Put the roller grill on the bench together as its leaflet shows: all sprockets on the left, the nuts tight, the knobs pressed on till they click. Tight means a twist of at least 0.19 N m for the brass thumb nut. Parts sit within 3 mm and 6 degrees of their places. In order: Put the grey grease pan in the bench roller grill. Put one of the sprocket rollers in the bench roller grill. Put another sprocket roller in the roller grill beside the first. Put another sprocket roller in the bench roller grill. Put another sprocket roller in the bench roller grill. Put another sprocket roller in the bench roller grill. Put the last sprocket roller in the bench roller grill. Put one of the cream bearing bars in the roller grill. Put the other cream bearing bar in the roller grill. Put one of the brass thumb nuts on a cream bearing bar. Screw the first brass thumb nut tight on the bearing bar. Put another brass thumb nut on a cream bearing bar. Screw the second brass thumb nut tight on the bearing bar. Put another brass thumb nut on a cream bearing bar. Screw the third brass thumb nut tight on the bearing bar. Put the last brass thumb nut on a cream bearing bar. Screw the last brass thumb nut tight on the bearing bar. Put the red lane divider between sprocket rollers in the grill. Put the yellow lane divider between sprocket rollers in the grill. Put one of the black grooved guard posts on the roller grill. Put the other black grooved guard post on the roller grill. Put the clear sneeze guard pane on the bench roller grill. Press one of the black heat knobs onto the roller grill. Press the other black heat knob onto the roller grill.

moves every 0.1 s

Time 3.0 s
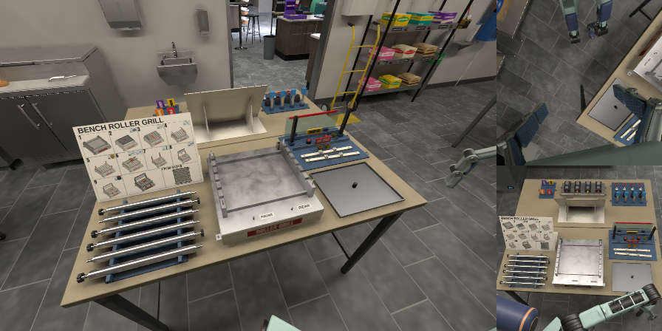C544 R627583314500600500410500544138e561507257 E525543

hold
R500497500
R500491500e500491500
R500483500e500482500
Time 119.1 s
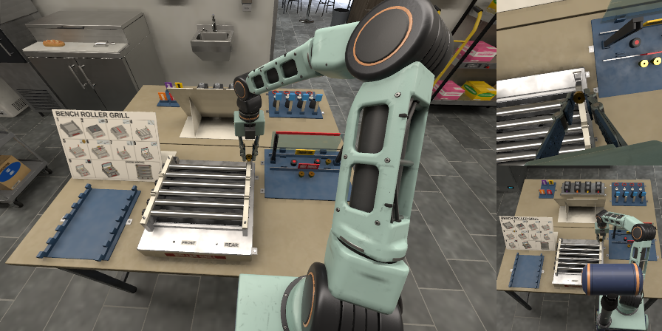C551 R505642382500600500600500505024e549528320 E503550

R500505500
R499504500
R500500500
hold
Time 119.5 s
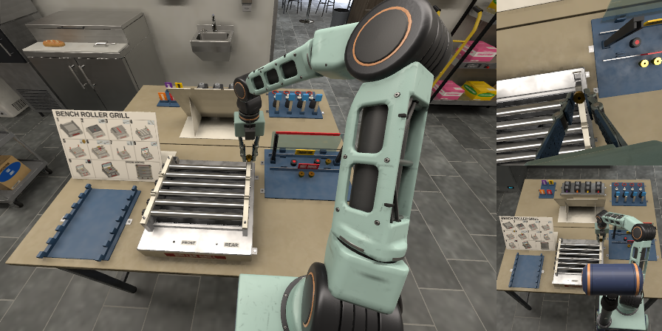C551 R505642382500600500600500505024e549528320 E503550

hold
hold
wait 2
R500500500500504500500
R499500500500525500500
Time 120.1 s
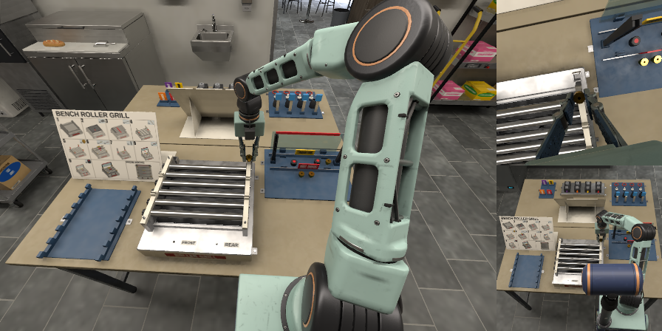C551 R505642382500600500600500498024e549528320 E503550

R499501500500548500500
R499501500500558500500
R499501500500560500500
R499501500500560500500
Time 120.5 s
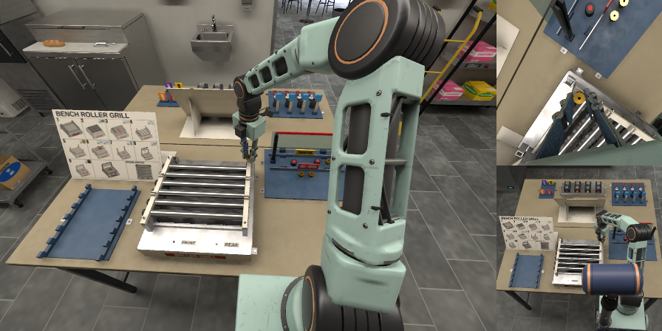C551 R504642383500600500565500424024e542525318 E503550

R499501500500561500500
R499501500500561500500
R499502499500560500500
R499502500500560500500
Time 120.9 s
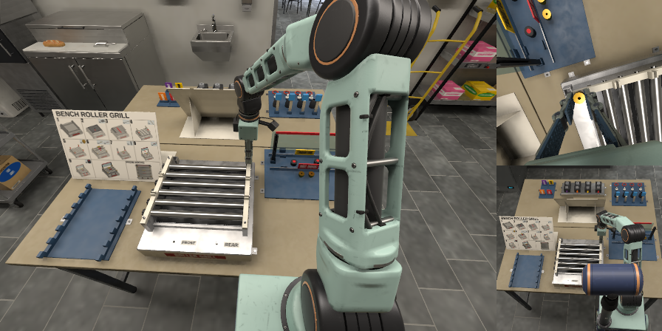C551 R504642383500600500491500400024e534523316 E503550

R499502500500560500500
R499502500500560500500
R500502500500560500500
R500502500500560500500
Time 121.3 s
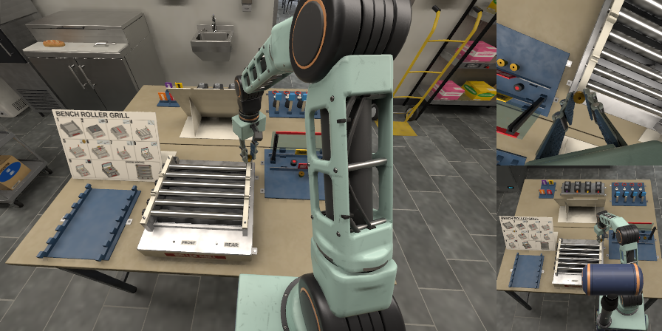C551 R504642383500600500411500455024e527522314 E503550

R500502499500560500500
R500502499499560500500
R500503499499560500500
R500503499500559500500
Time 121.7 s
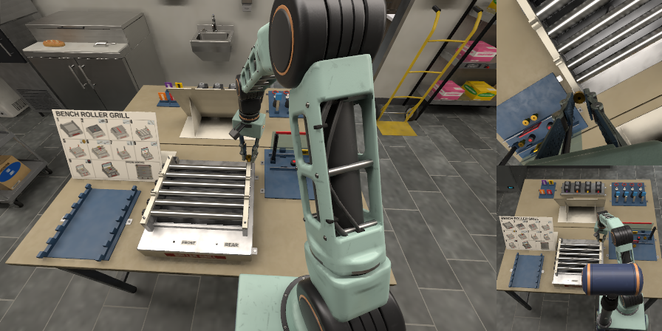C551 R504642383500600500409500542024e521522312 E503550

R500503499500559499500
R500503499499560499500
R501503499499560500500
R501503499500560500500
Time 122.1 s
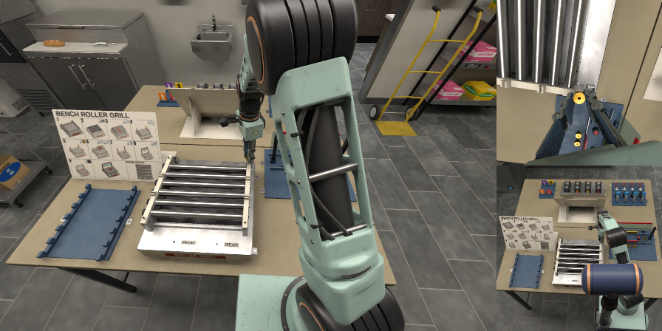C551 R504642383499600500476500597024e514522311 E503550

R501503499500560499500
R501503499499559499500
R501503499499557499514
R501503498499535499500
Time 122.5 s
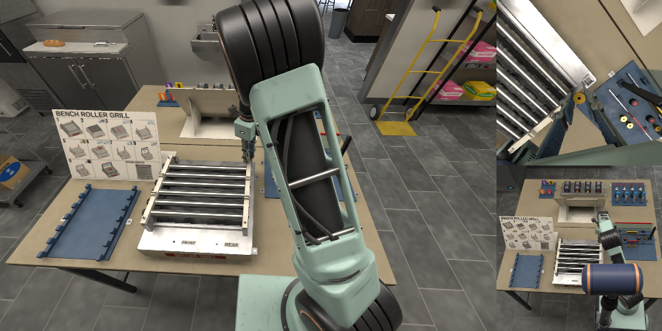C551 R504642383500600500555500583026e507524309 E503550

hold
hold
hold
hold
R500500501500475500500
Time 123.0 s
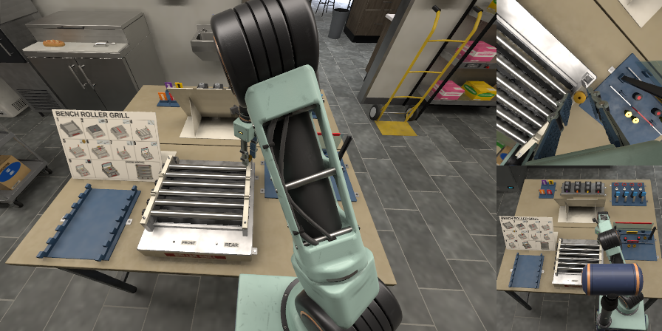C551 R504642382500600500559500581038e506524309 E503550

R500500500500450500500
R500500500500440501500
R500500500500441501500
R500500501500441501500
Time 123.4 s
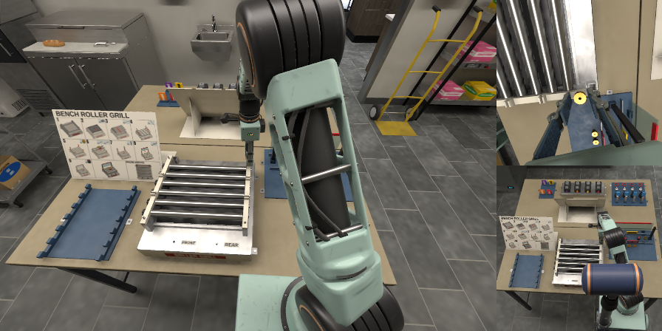C551 R504643382500600500493500600038e513523311 E503550

R500500500500441500500
R500500500500440500500
R499500500500439501500
R500499500500440501500
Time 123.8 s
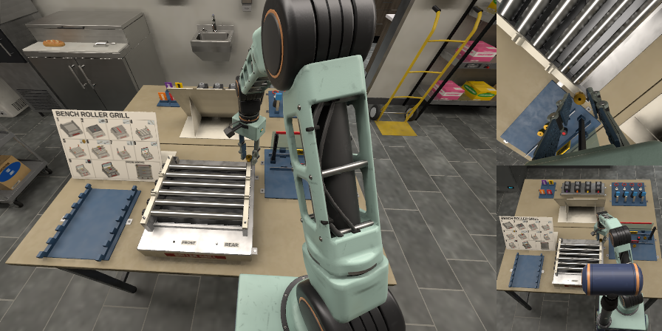C551 R504643382500600500412500547038e520522312 E503550

R500500500500441500500
R500500500500440500500
R500500501500441500500
R500500500500441501500
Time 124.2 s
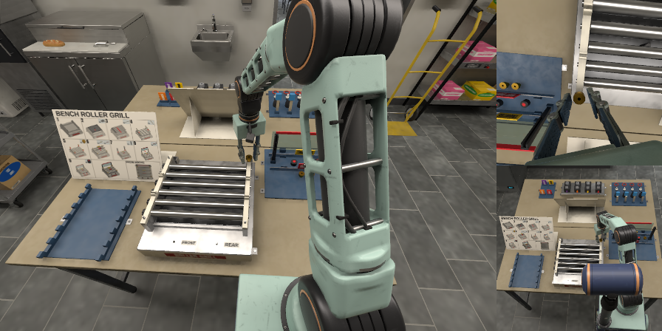C551 R505643382501600500408501461038e526522314 E503550

R499500500500440501500
R500500500500439500500
R500500500500439500500
R500500500500441500500
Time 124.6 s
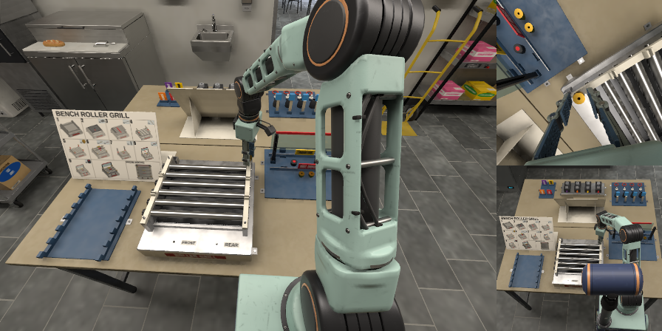C551 R504643382500600500474500404038e533523316 E503550

R500500500500441500500
R500500500500441500500
R500500501500440500500
R500499501500439500500
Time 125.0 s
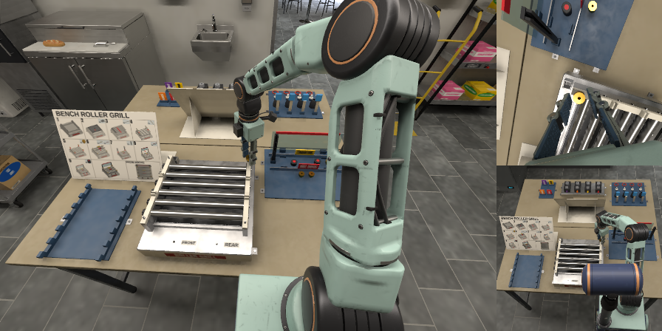C551 R504643383500600500559500419038e540525318 E503550

R500500500500440500500
R500500500500440500500
R500500500500444500500
R500500500500464500500
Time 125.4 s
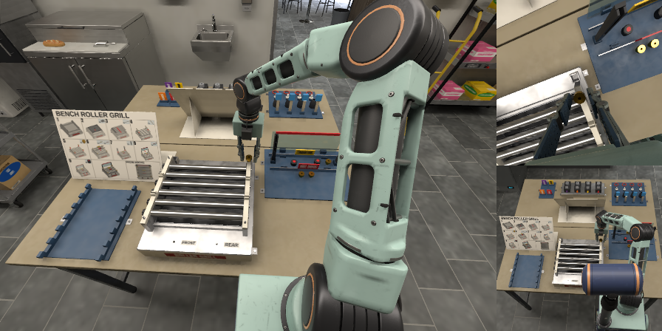C551 R505643383501600500600499493038e548528320 E503550

hold
hold
hold
R500500500500500501480
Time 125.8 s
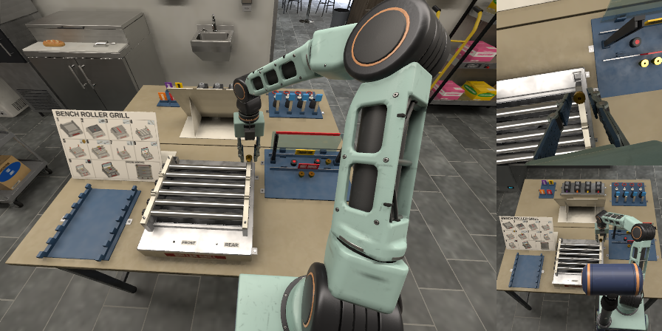C551 R504643382501600500600499504038e549528321 E503550

hold
hold
hold
hold
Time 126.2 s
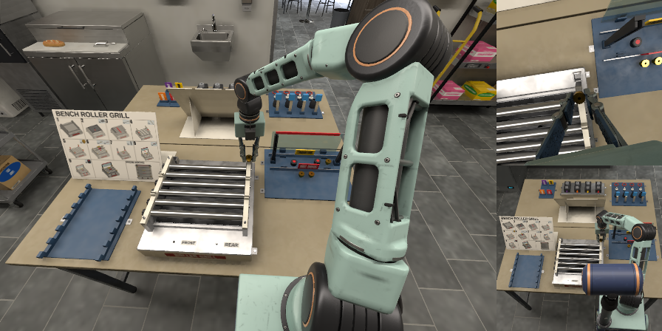C551 R505643382500600500600500505024e549528321 E503550

hold
R499500500500514500500
R499501500500538500490
R499501500500553500500
